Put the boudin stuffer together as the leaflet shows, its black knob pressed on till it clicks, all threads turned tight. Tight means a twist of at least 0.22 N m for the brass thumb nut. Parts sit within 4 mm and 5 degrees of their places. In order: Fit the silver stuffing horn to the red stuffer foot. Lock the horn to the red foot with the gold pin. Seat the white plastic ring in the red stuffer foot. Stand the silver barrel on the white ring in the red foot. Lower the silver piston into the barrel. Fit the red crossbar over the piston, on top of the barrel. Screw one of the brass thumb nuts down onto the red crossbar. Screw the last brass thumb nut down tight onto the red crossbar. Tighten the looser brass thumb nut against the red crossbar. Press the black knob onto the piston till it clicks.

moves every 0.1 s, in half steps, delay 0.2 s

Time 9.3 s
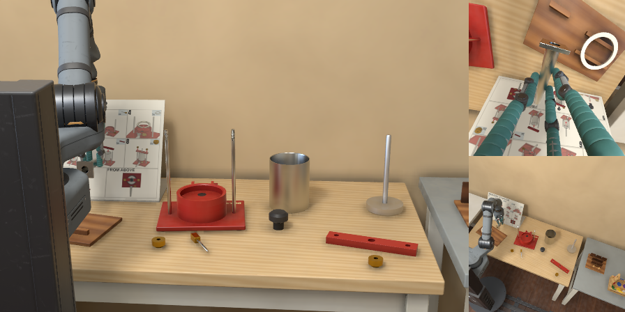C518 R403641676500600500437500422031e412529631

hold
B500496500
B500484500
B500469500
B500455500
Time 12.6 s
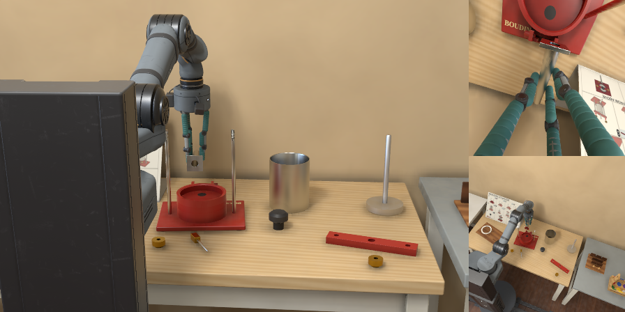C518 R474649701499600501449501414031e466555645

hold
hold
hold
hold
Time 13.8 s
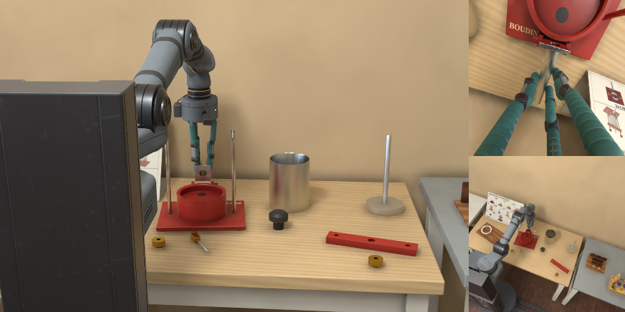C518 R475653701500600503448502414031e466556645

R500510500
R498510500
R500510500
R500510498
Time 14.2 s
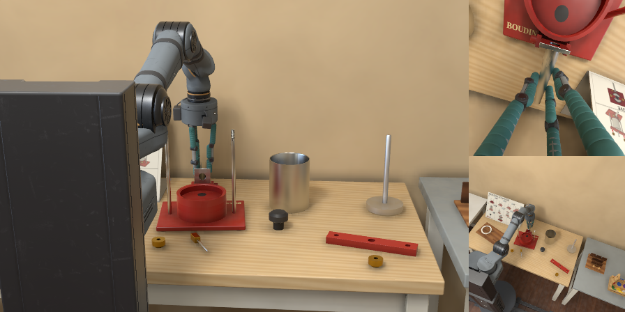C518 R475656701500600502448502415031e466557646

R500510498
R500510500
R500510500
R500510500
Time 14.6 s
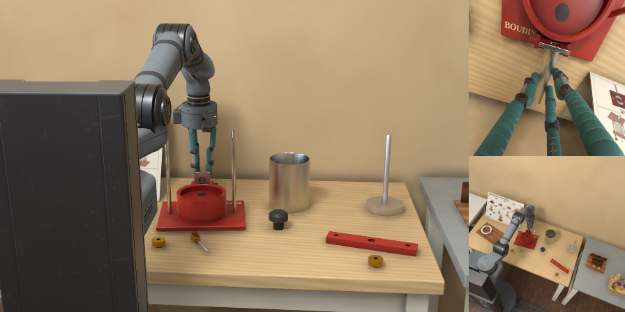C518 R475658701500600502448502415031e466559647

R500510500
R500512500
R500512500
R500514500
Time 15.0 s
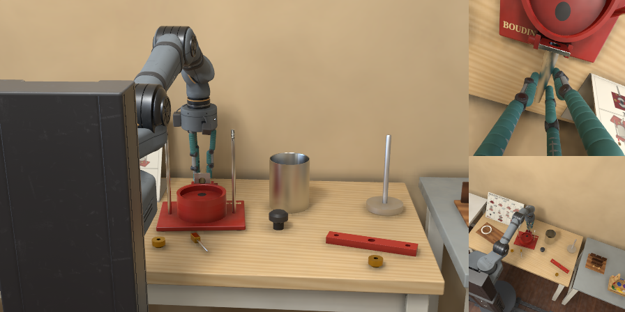C518 R475660701500600502448501415031e466560647

R500512500
R502512500
R502512500
R500512500
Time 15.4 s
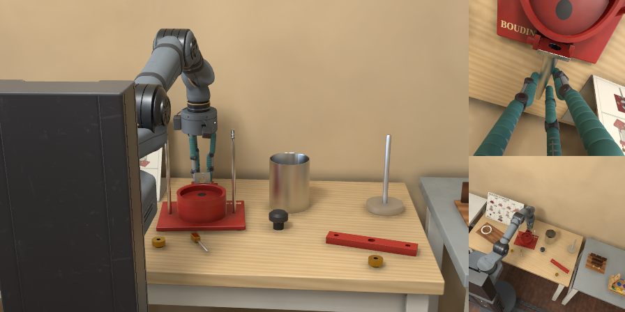C518 R475663701500600502448501415031e466562648

R500512500
R500512500
R500512500
R500510502
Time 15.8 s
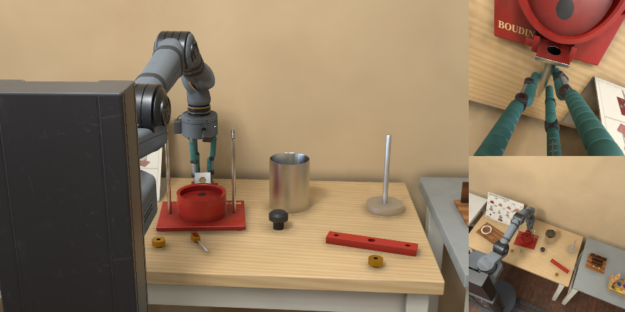C518 R475665700500600502448501415031e466563648

R502510502
R502510502502500500504
R500500500500500500500
R502500500
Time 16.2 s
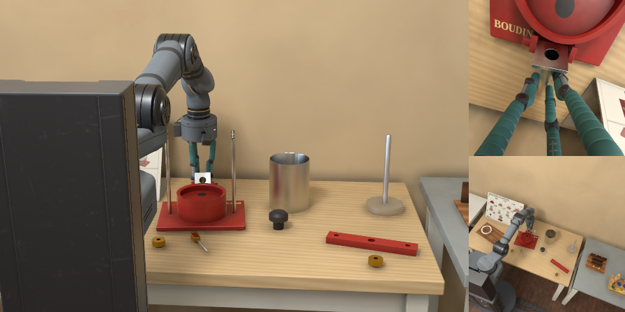C518 R475667701500600503447502415030e466564648

hold
hold
hold
hold
R502492500
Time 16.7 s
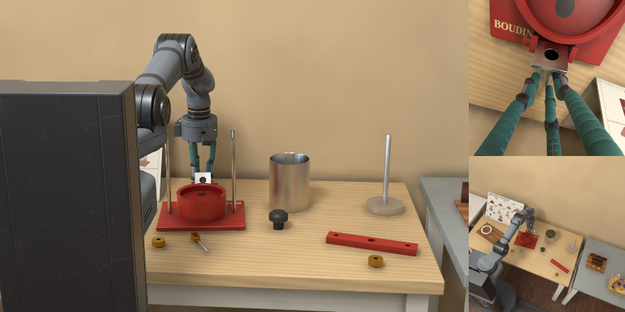C518 R475667700499600502447501415029e466564648

R502484500
R502472500
R502462500500498500500
R502456500
R500456498
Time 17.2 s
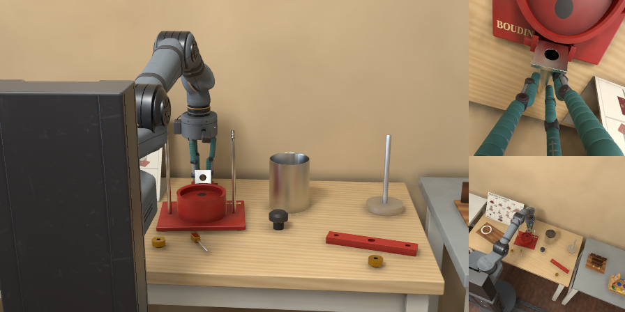C518 R475663701500600502447502415029e466561647

R502460498500498500500
R506464499500496500500
R508476500498496500500
R510486500498496500500
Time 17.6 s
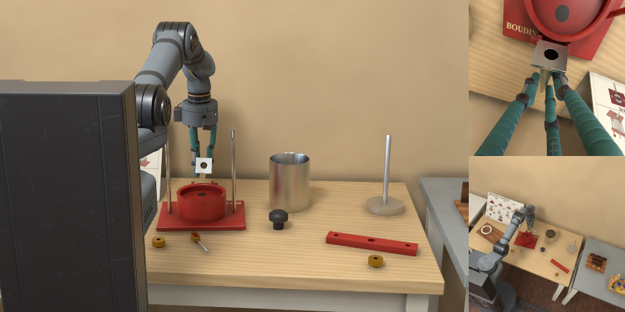C518 R476654700500600503449502414029e466555645

hold
hold
hold
hold
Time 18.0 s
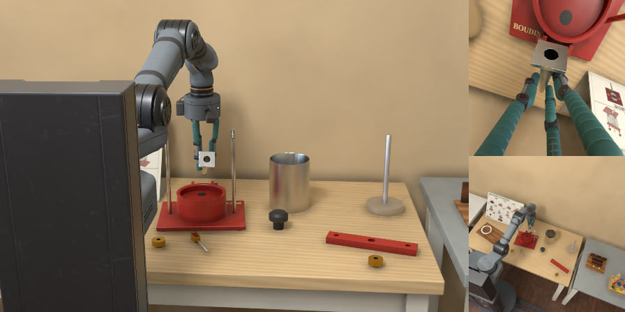C518 R477651700499600502451501413029e467556645

R498500502500502500500
R496502503500504500500
R494504503500506498500
R493504503500508498500
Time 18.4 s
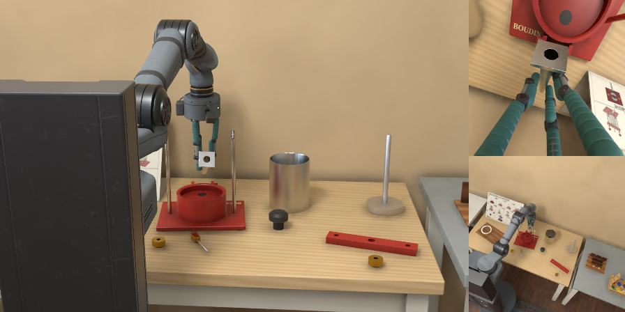C518 R477652701499600502450501413029e467556646

R493506503500508500500
R494506503502506500500
R498508502
R498508500500502500500
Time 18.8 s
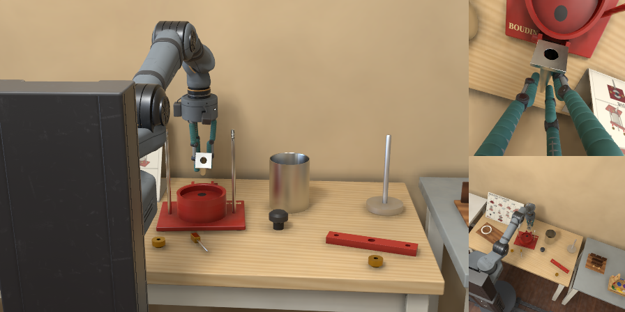C518 R475653701500600502445501416029e465557646

R498510500
R498510500
R500510500
R500510500
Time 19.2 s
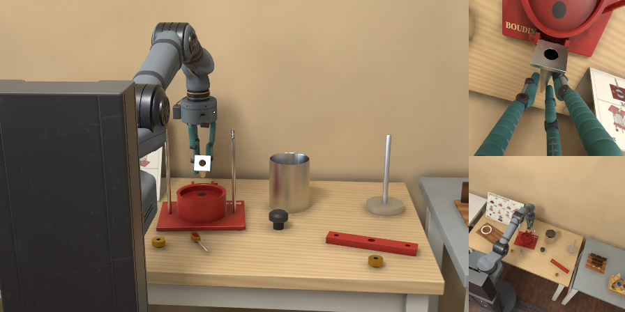C518 R475656702500600502444502417029e465558647

R500510500
R500510500
R500510500
R500510500
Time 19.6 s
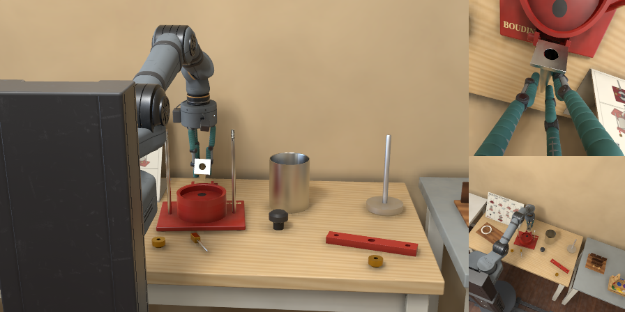C518 R475658702500600502444502417029e465560647

R500510500
R500510500
R500510500
R500510500
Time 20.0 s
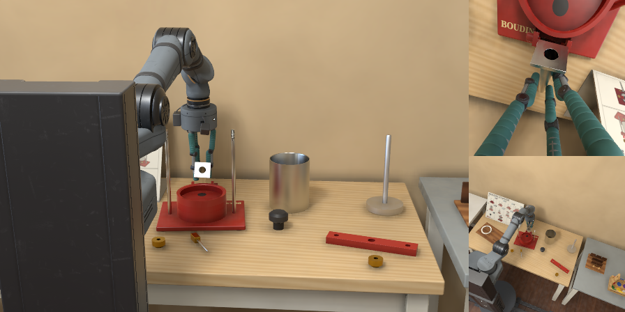C518 R475660702500600502444502417029e465561648

R500510498
R500510498
R500510500
R500510500
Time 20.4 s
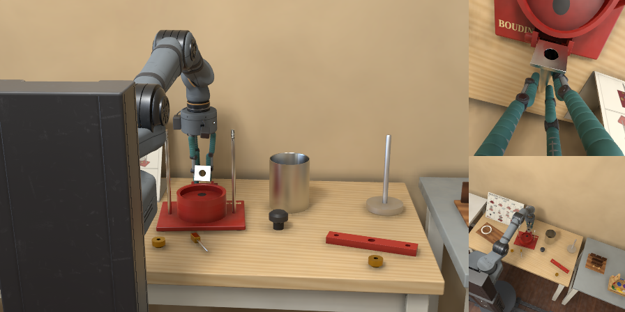C518 R475663702500600502444502417029e465562648

R500510500
R500510500
R500510500
R500510500
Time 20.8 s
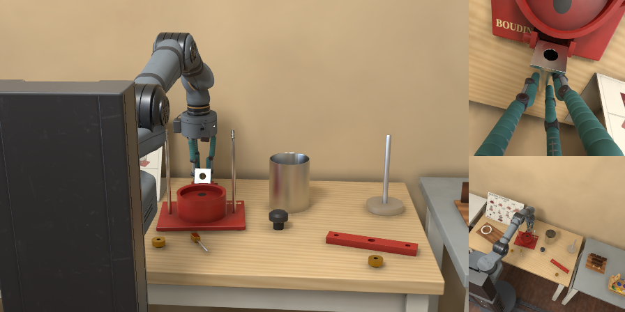C518 R475665702500600502444502417029e465564649

R500510500
R500510498
R500500500
hold
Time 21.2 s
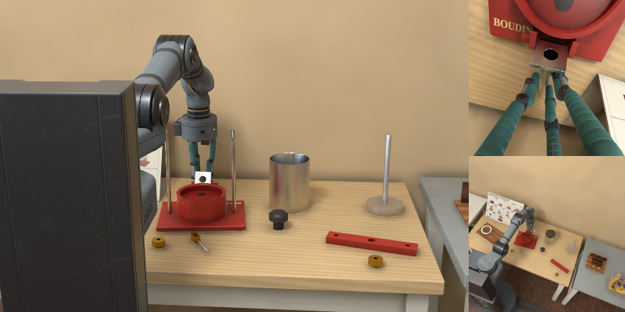C518 R475667702500600503444503417029e465565649

hold
R500500498
hold
hold
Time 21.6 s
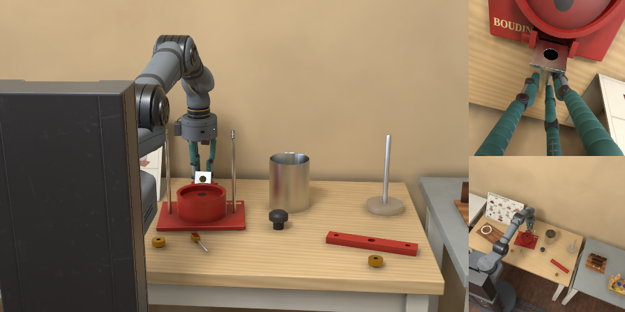C518 R475667702500600503444502417029e465565649

R500492498
R500484498
R500472500
R500462500
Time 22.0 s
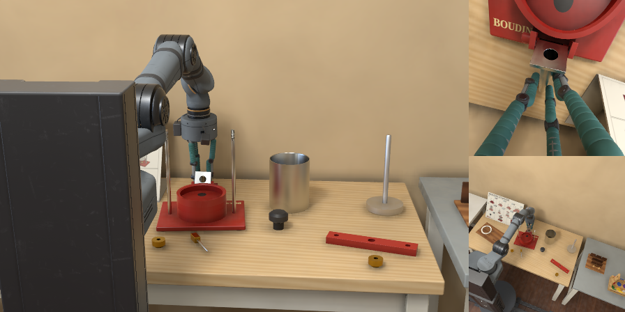C518 R475666702500600502444502417029e465564648

R500456500
R502454498
R504460497498496500500
R507466495498492500500
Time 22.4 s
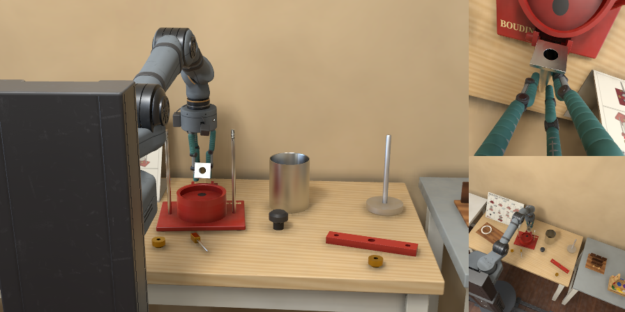C518 R475658702500600503444502417029e465558647

R509478492498492500500
R509488492498492500500
hold
hold
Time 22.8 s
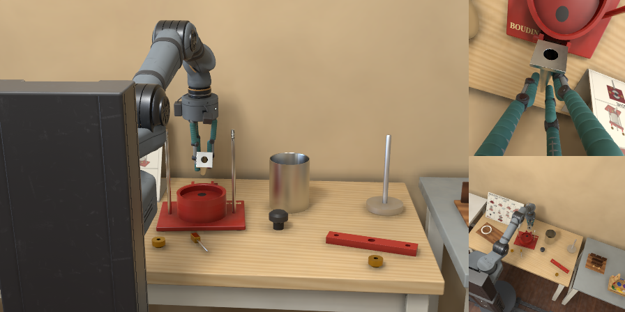C518 R476652701500600501449501414029e466556646

hold
hold
R498500500500502500500
R496502503500504500500
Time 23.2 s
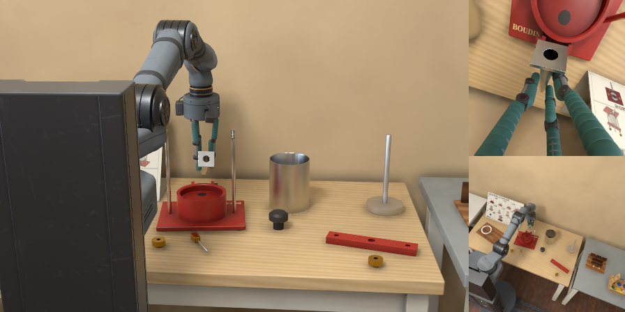C518 R477651700500600501450501414029e466556646

R495504505500506500500
R495506505502506500500
R494506503502506500500
R494506501500506500500
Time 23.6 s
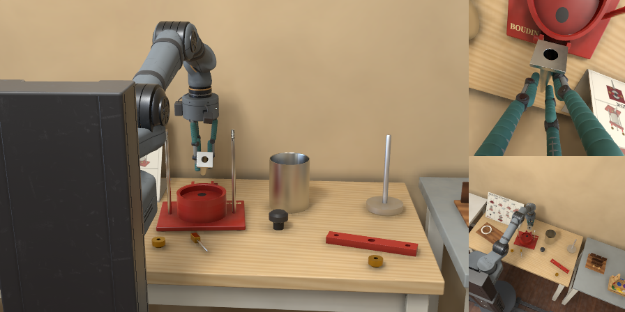C518 R476653701500600502446501416029e466557646

R496508503
R498510502
R500510500
R500510500
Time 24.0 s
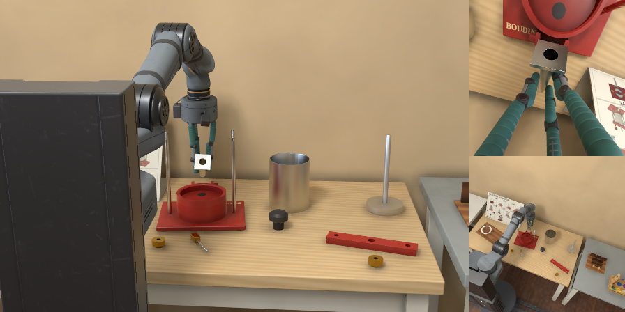C518 R475655702500600502444501417029e465558647

R498510498
R498510500
R500510500
R500510500
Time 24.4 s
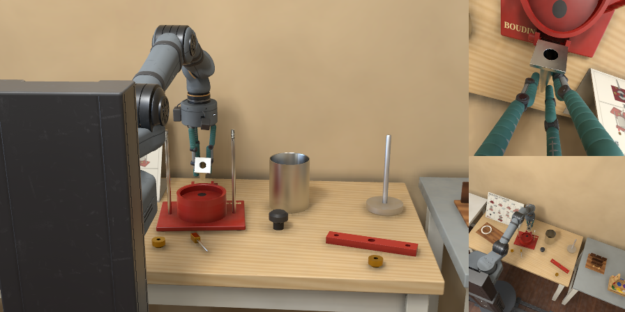C518 R475657702500600502444501417029e465559647

R500510500
R500510500
R500510500
R500510498
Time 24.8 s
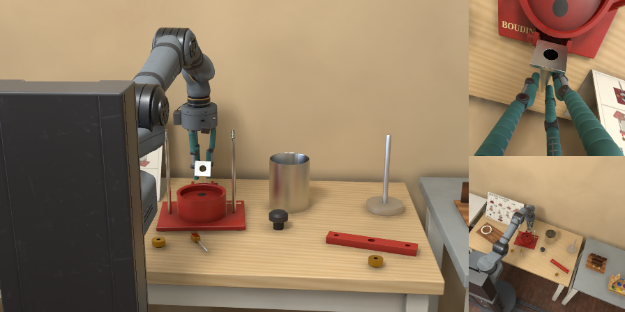C518 R475659702500600502444501417029e465561648

R500510498
R500510500
R500510500
R500510500
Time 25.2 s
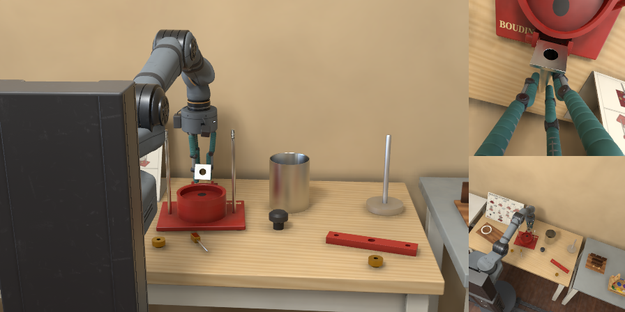C518 R475662702500600502444501417029e465563648

R500510500
R500510500
R500510500
R500510500
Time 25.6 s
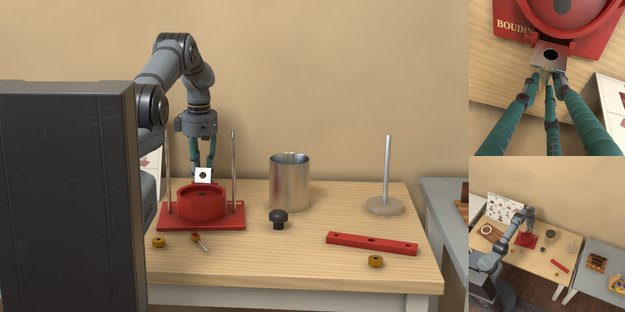C518 R475665702500600502444501417029e465564649

R500510500
R498510500
R498510500
R500512498
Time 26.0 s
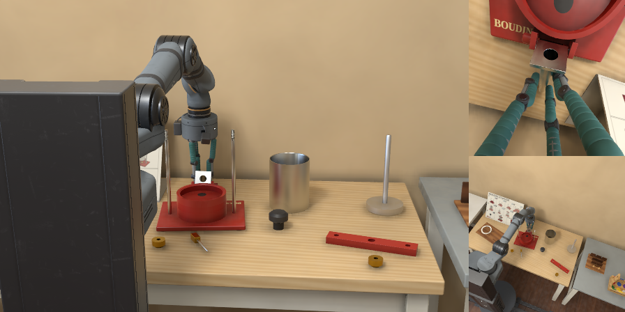C518 R475667702500600502444501417029e465566649

R500498500
hold
hold
hold
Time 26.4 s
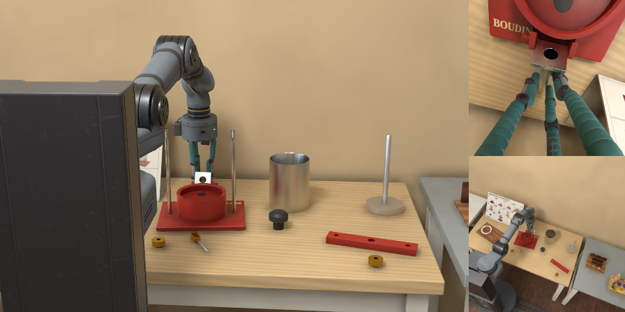C518 R475667702500600502444501417029e465566649

hold
R500500500
R500498498
R500492498
R500482500
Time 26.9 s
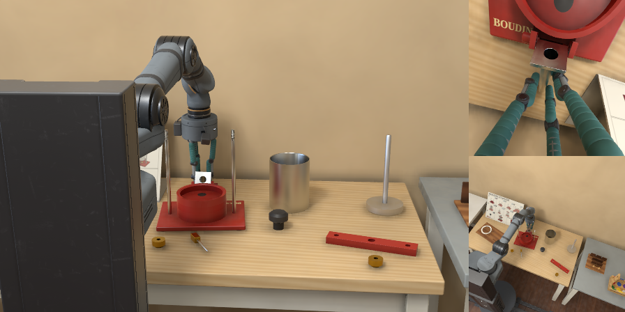C518 R475667702500600502444501417029e465566649

R500470500
R500460498
R500456498
R500456498
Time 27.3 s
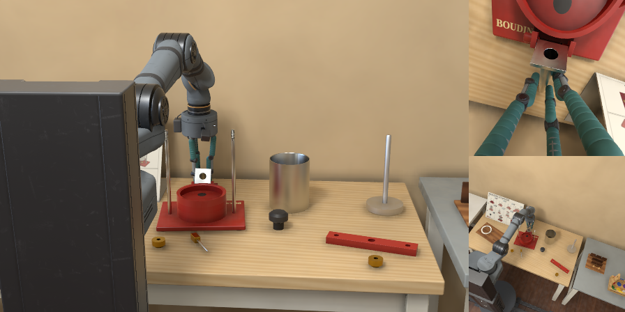C518 R475662702500600502444501417029e465562648

R504460497500496500500
R507468495500492500500
R509480492500492500500
R507490495500494500500
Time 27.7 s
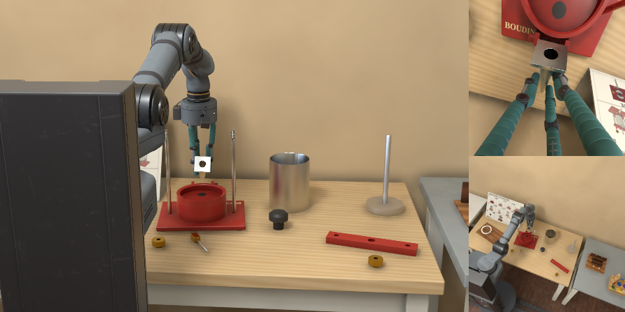C518 R475653701500600502446502416029e465556646

R504498497500496500500
R502500498
hold
R500498500
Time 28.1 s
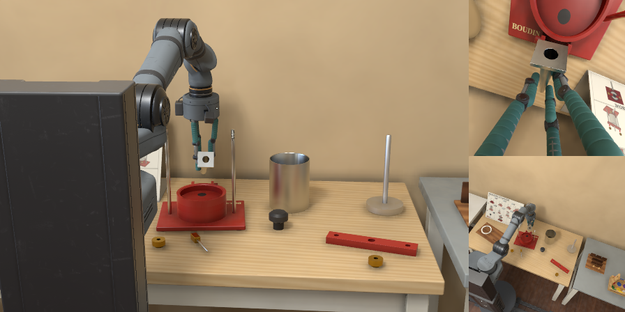C518 R477652700500600502450502414029e466555645

R500500502
R501506506502502500500
R502516512508504499500
R502528522513506495500
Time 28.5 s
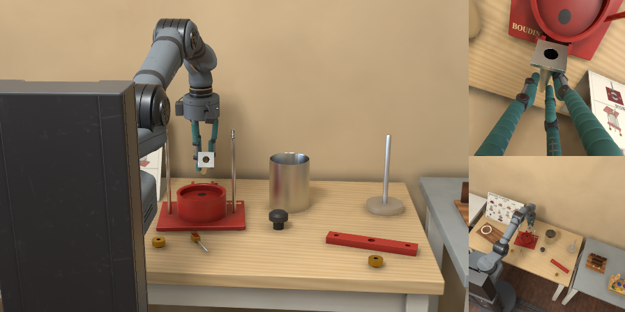C518 R477653701500600503449503414029e466556645

R504536530515506495500
R502540532517506495500
R504540530517506495500
R502538522513506495500
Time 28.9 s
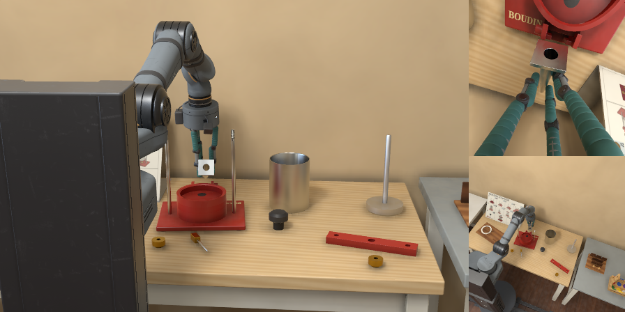C518 R477660707503599513446513417029e466557646

R505534513507504497500
R501530506504502499500
R500526500
R499522496502500500500
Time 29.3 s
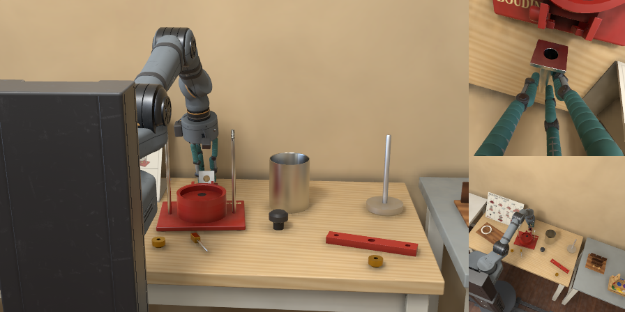C518 R478668710506598520443520420029e465562647

R501518494
R500520492
R501520494
R501514496
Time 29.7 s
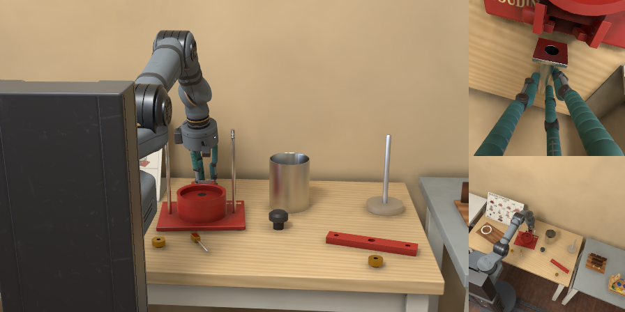C518 R478672709506597522444521420030e466563648

R501510496
hold
hold
R500500502500500500500
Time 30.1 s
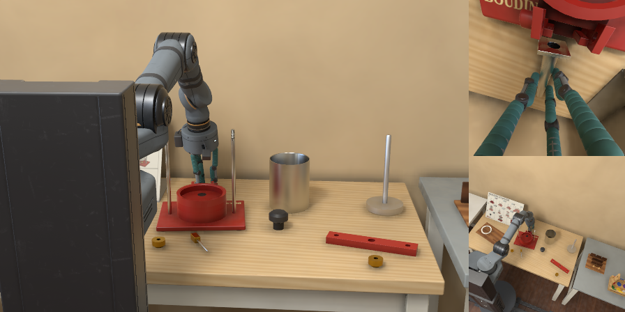C518 R478673709506597522444521420030e466564648

hold
hold
hold
hold
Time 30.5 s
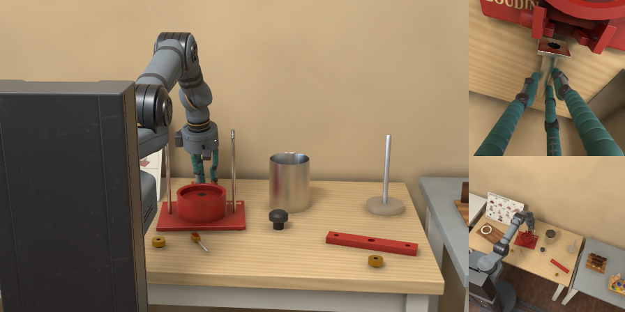C518 R478673709506597522444521420030e466563648

R500502500500500500517
hold
hold
hold
hold
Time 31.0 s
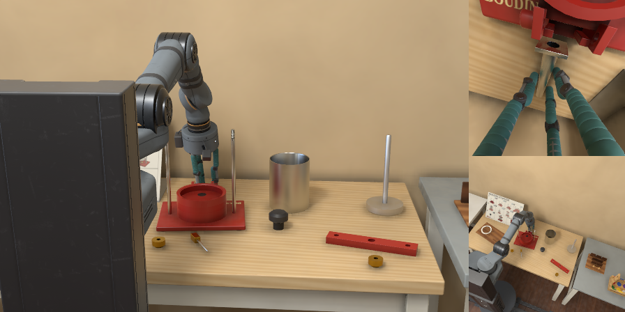C518 R478673709506597522444521420046e466564648

hold
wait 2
R500502498496500501500
R499506494492500501500
R501508494488498502500
